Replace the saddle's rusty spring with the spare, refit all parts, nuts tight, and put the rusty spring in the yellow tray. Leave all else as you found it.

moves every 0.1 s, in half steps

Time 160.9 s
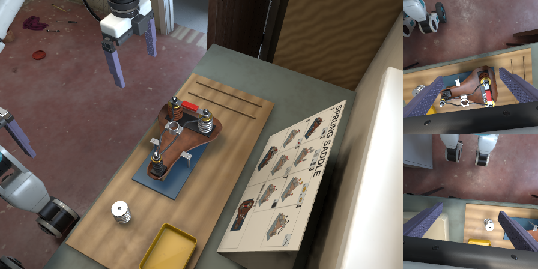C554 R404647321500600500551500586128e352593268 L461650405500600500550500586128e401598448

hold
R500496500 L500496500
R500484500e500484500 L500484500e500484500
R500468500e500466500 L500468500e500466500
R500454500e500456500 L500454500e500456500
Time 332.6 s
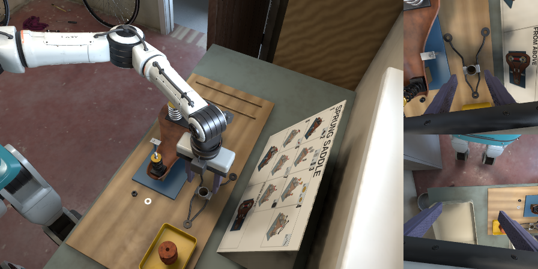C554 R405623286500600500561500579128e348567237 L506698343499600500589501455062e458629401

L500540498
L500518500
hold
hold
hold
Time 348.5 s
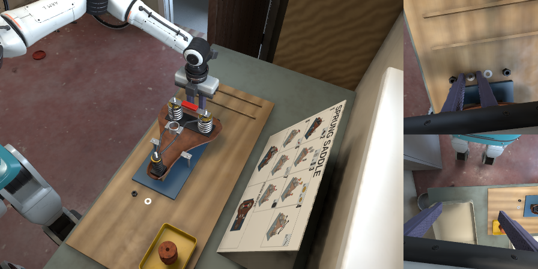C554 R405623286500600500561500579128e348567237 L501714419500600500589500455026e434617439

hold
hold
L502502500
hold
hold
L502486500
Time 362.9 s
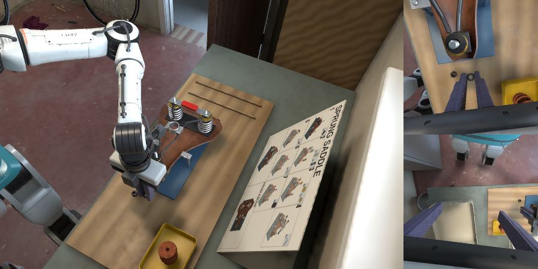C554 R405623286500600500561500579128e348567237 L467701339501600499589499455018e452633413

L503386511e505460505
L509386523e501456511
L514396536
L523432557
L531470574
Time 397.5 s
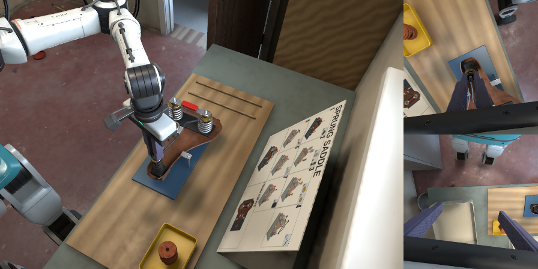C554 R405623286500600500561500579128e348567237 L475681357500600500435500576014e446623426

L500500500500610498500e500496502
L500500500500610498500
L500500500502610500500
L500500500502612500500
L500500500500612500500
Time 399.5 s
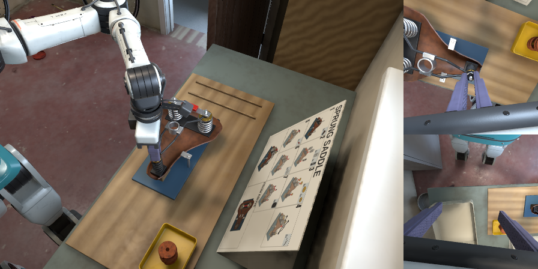C554 R405623286500600500561500579128e348567237 L474681357500600500493500400014e446623426

L500500500500574498500
L500500500500548498500
hold
hold
hold
L500500500500502502510
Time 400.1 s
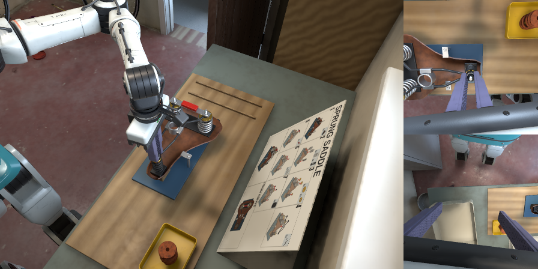C554 R405623286500600500561500579128e348567237 L475681357501600500467500406015e446623426

L500500500500502502509
L500500500500502500500
hold
hold
hold
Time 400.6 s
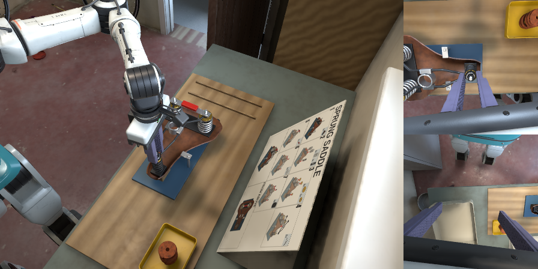C554 R405623286500600500561500579128e348567237 L475681357500600500466500406025e446623426

L500490500
L500470500
L508462508500480500500
L520468526500442500500
L530478538500414500500
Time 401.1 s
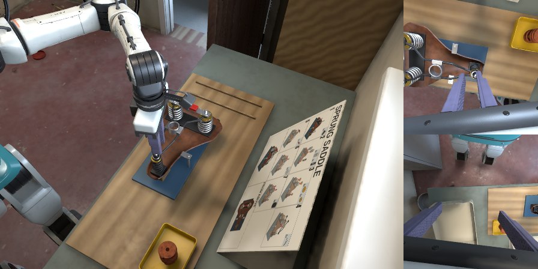C554 R405623286500600500561500579128e348567237 L477673360501600499494500400024e446621427

L536488544500404500500
L541494550500400502500
L543494552500400500500
L543496552502400500500
L541498550502398500500
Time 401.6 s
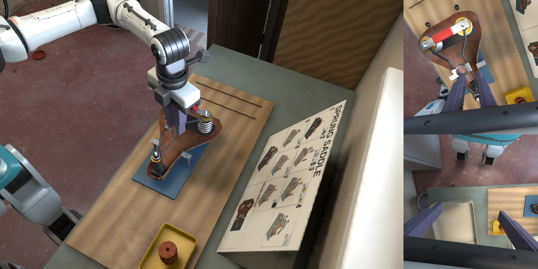C554 R405623286500600500561500579128e348567237 L489672374500600500578500437024e442619431

L543498552500398500500
L543498552500400498500
L543498552500400498500
L543500552500398500500
L543502552500398500500e502496499
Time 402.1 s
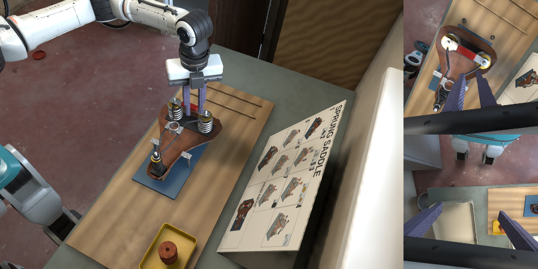C554 R405623286500600500561500579128e348567237 L500671388500600499596500529024e441618433

L543502552502400500500e505496497
L541506550502400500500e505500497
L540512547500400498500e508502494
L539518543500400498500
L535528540500398500500
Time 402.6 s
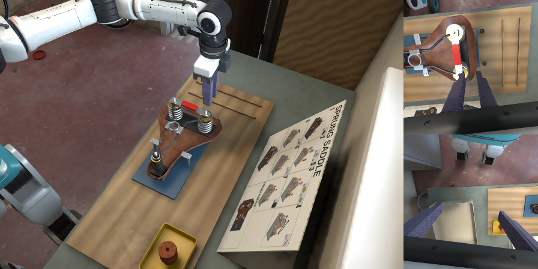C554 R405623286500600500561500579128e348567237 L511675401500600499532501595024e442618431

L530540536500398500500
L527550533502400500500
L524560529502400499500
L521574524500398498500
L516584518500404498500
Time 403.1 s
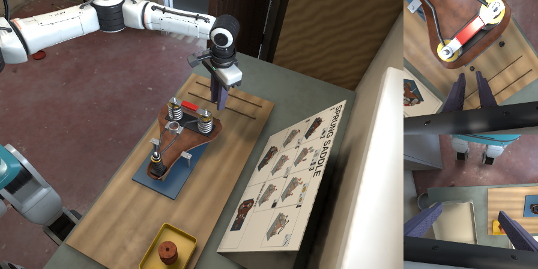C554 R405623286500600500561500579128e348567237 L517689409500600500448500585024e445622428

L510590511500414500500
L505576505500432500500
L501552502500456498500
L500528502500476498500
L500510500
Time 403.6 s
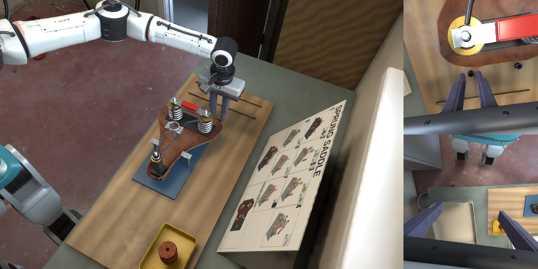C554 R405623286500600500561500579128e348567237 L518707411500600500411500545024e446627426

hold
hold
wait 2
L500514500e505494497
L500526500e503502495
L502530500500498500500e500512494
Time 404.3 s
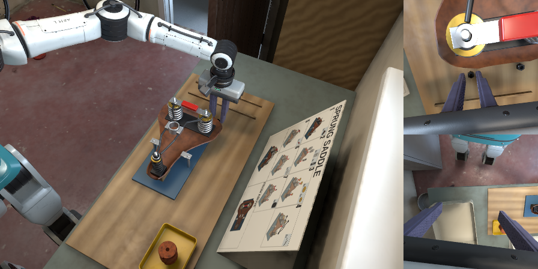C554 R405623286500600500561500579128e348567237 L519709411500600500411500545024e446627425

L500528502e501510494
L500516502
hold
hold
L500500500500500500476
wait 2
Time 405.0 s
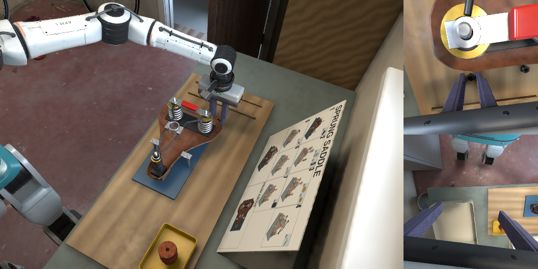C554 R405623286500600500561500579128e348567237 L519713411500600500410500544024e447629424

hold
hold
hold
hold
hold
L500484500500498500500
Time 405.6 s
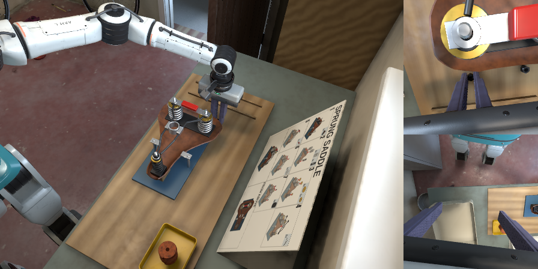C554 R405623286500600500561500579128e348567237 L518713411500600500410500544014e446629424

L500466500500494500500
L500436500500484500500
L499410498500474500500
L495392495500466500500
L490384489500460502500
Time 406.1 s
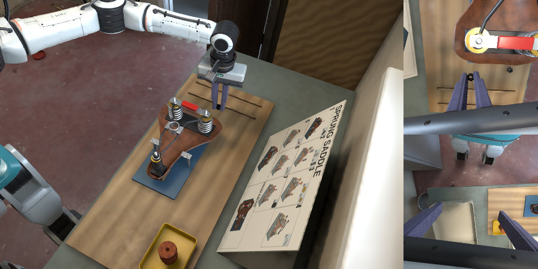C554 R405623286500600500561500579128e348567237 L518694410501600500404501527014e445623428

L485386478500450502500
L476398463500438502500
L463434443500428502500
L455474431500424500500
L463502443500442502500
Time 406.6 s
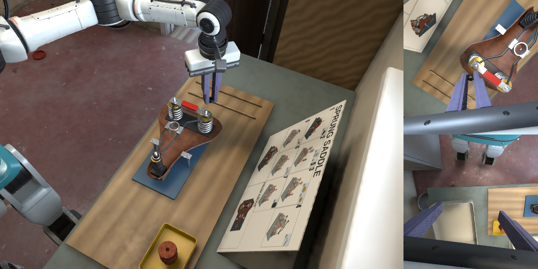C554 R405623286500600500561500579128e348567237 L509672397501600501407501463014e443619430

L478514466500464502500
L489512485498482501500
L497506495
hold
hold
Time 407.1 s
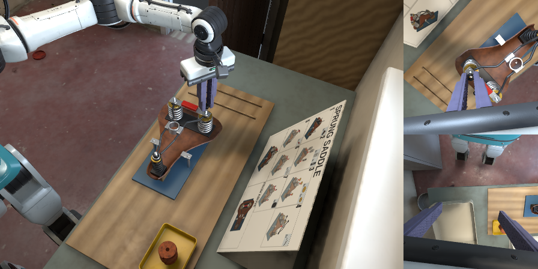C554 R405623286500600500561500579128e348567237 L507674394500600499412500452014e443619431

L500504500500488500500
L500508500500476500500
L500512500500476500500
L500516500500482500500
L500518500500490500500
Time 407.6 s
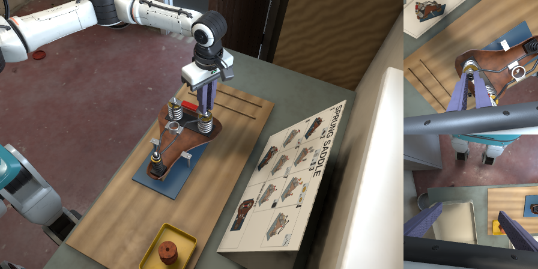C554 R405623286500600500561500579128e348567237 L507677394500600500421500438014e443620431

L500518500
L500512500
hold
hold
L500502500500548500500
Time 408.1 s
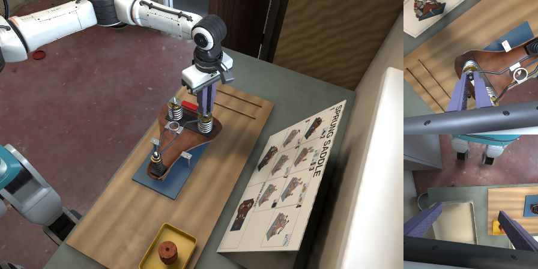C554 R405623286500600500561500579128e348567237 L507679394500600500419500441014e442620431

L500502500500598500500
L500502500500614500500
L500502500500614500500
L500502500500616500500
L500502500500616498500e501494502
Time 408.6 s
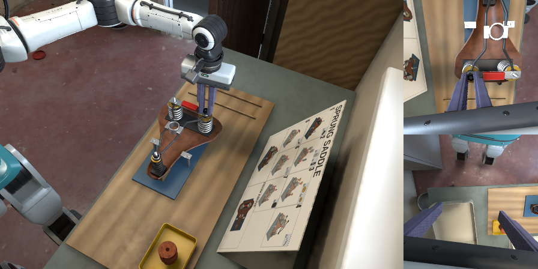C554 R405623286500600500561500579128e348567237 L508679394500600499410500543014e443620431

L500502500500614498500
L500502500500614500500
L500502500502616500500
L500502500500616500500
L500502500500614500500
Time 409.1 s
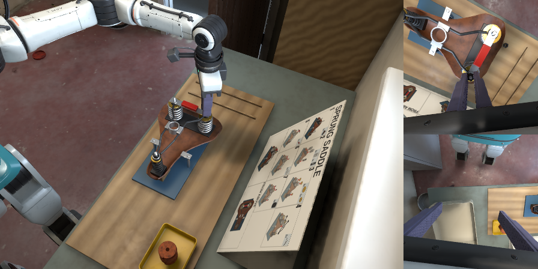C554 R405623286500600500561500579128e348567237 L508679393500600499486501599014e443620431

L500502500500614500500
L500502500500616500500
L500502500500616498500
L500502500500614498500
L500502500500614500500
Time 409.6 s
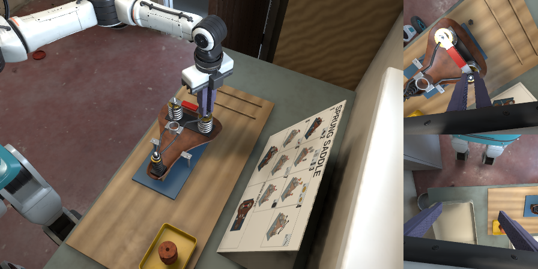C554 R405623286500600500561500579128e348567237 L508679393500600499587500550014e443620431

L500502500500616500500e501492502
L500502500500616498500
L500502502500614498500
L500502502500614498500
L500502502500616498500
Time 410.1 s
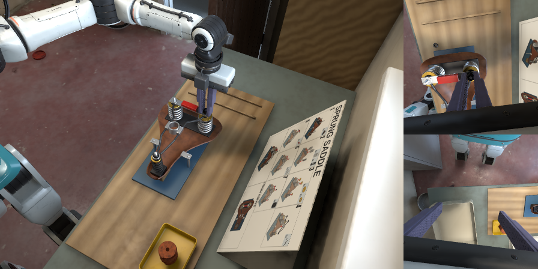C554 R405623286500600500561500579128e348567237 L507679393500600500584500446014e442619431

L500502502500616500500
L500502502500614500500
L500502502500614498500
L500502502500614498500
L500502502500608500500
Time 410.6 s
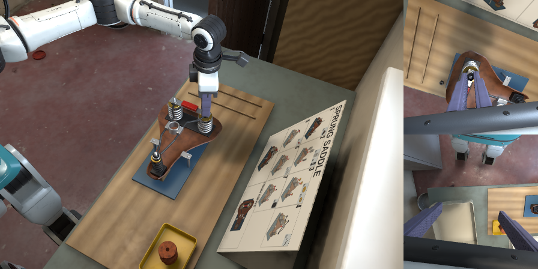C554 R405623286500600500561500579128e348567237 L507679393500600500492500400014e442619431

L500502502500568500500
hold
hold
L500502500500500500500
hold
L500502500500500500510
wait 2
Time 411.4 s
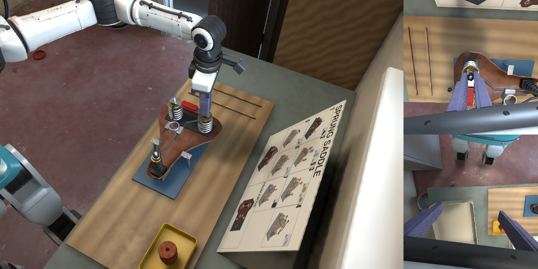C554 R405623286500600500561500579128e348567237 L507679393500600500472500404014e442619431

hold
hold
hold
hold
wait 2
L502500500500450500500
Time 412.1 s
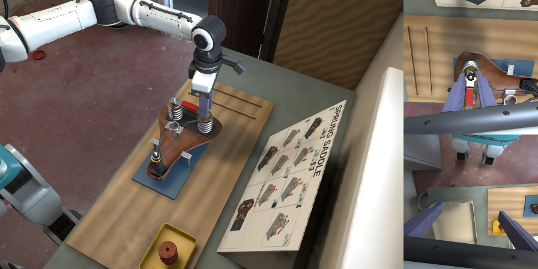C554 R405623286500600500561500579128e348567237 L507679393500600500473500404024e442619431

L502500500500402500500
L500500500500386500500
L500500500500386500500
L500500500500386500500
L500500500500384500500
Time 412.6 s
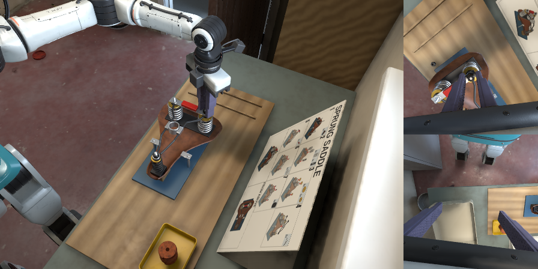C554 R405623286500600500561500579128e348567237 L508679394501600500567500426024e442620431

L500500500500384500500e501494502
L500498500500384502500
L500498500500384500500
L498502500500386500500
L500500500500386500500
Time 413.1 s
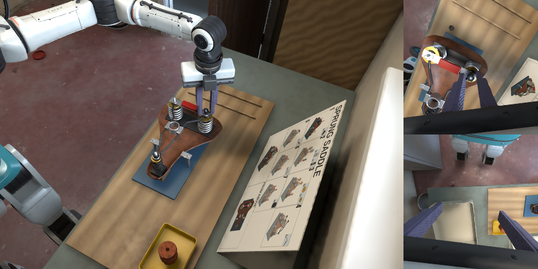C554 R405623286500600500561500579128e348567237 L507679394500600500597500525024e442619431

L500498500500384500500
L500500500500384500500
L500500500498386500500
L500500500498386500500
L500500500500384502500
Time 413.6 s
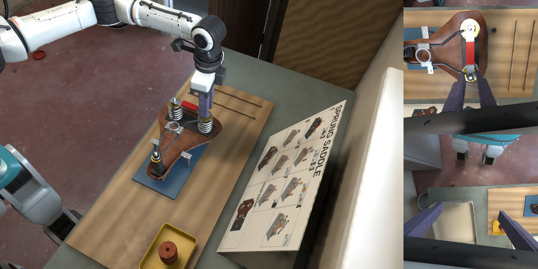C554 R405623286500600500561500579128e348567237 L508679394501600500522500597024e442620431

L500500500500384502500
L500500500500386500500
L500500500500386500500e500496502
L500500500500384500500
L500500500500384500500
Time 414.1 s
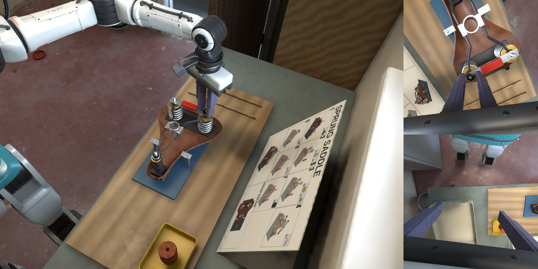C554 R405623286500600500561500579128e348567237 L508679394500600500424500565024e443620431

L498500500500386500500
L500498500498386500500
L500500500498392500476
L500500500500432500500
L500500500500476500500
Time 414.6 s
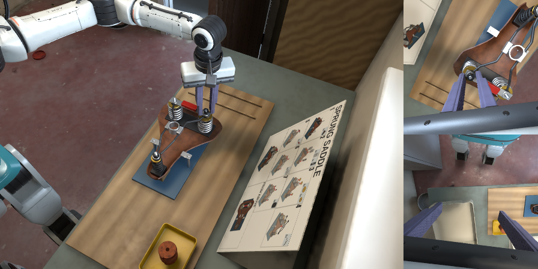C554 R405623286500600500561500579128e348567237 L507679394500600500403500477024e442620431

hold
hold
hold
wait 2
L500500500500548500500
L500500500500598500500
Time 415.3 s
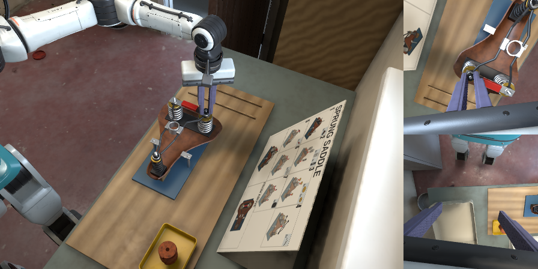C554 R405623286500600500561500579128e348567237 L507679394500600500400500500014e442620431

L500500500500614500500
L500500500500614500500
L500500500500616500500e501492502
L500500500500616500500
L500500500500614500500
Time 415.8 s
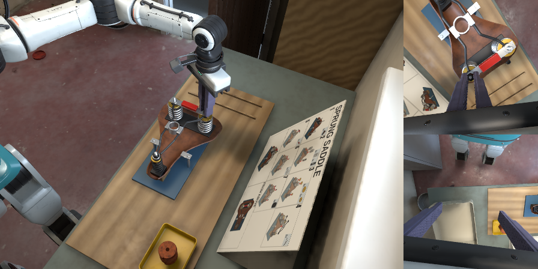C554 R405623286500600500561500579128e348567237 L508679393500600500454500589014e443619431

L500500500500614500500
L500500500500616500500
L500500500500616498500
L500500502500616498500
L500500502500616500500
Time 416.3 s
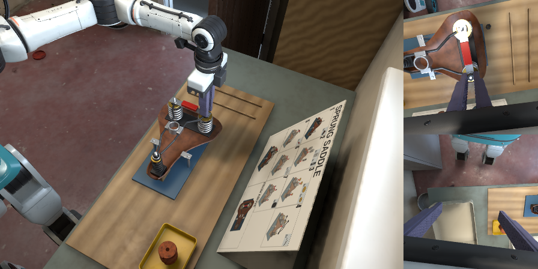C554 R405623286500600500561500579128e348567237 L508679393500600500557500582014e442619431

L500500502500614500500
L500500502500614500500
L500500502500616500500
L500500502500616498500
L500500502500614498500
